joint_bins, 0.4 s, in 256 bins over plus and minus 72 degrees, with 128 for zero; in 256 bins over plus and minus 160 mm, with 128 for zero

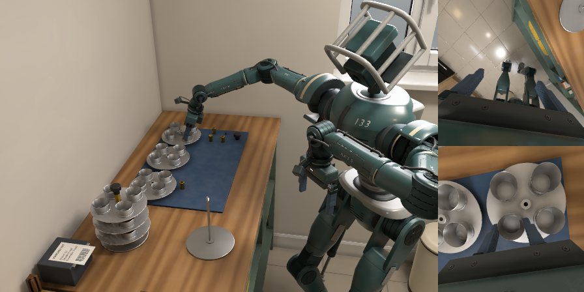R joints 67 92 -86 71 -90 54 18, 369 -712 54, 25 -22 -94, -60 -80 2, 51. L joints 108 42 -88 126 109 -93 84, 329 126 235, 0 0 -100, 0 -100 0, 110. Torso joints 417. Base. Camera 1014 917 1021, -38 -77 -51, -89 46 -4

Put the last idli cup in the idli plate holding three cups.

128 128 128 128 128 128 128 144 128 128 128 128 128 128 128 255 128 128 128 128
